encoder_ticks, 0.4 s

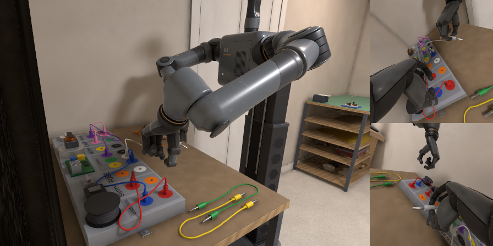R joints 70 24 -99 103 2 -60 99, 484 185 119, 27 18 -94, 80 50 33, 1, tips 16 33 108, 25 56 109, 6 45 63, -14 43 56. L joints 62 73 -85 56 -34 68 80, 595 381 154, 0 0 -100, -24 97 0, 9, tips 17 -28 107, 26 -64 109, 6 -44 75, -13 -40 67. Torso joints 752. Base. Camera 762 864 408, -40 -87 -28, -91 41 4
2842,2316,926,3223,2071,1368,3172,1,16,33,108,25,56,109,6,45,63,-14,43,56,2751,2879,1077,2681,1664,2822,2961,9,17,-28,107,26,-64,109,6,-44,75,-13,-40,67,752,0,0,2048

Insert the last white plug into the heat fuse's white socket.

2889,2318,897,3192,1970,1374,3116,0,18,42,104,24,49,105,6,45,63,-13,43,56,2751,2879,1076,2680,1665,2823,2961,10,17,-28,107,26,-65,109,6,-44,75,-13,-40,67,752,0,0,2048
